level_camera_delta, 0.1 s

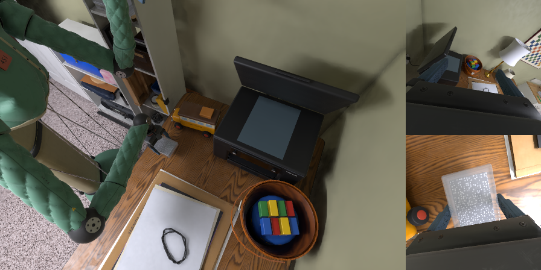R -270 1055 519, 33 93 -18, -47 0 -88, 99. L -160 341 685, 75 32 -58, -53 -25 -81, 110. Camera 1121, -4 88 48, 100 4 0

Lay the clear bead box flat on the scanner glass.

R507482501500498500490 L500500500500500500500
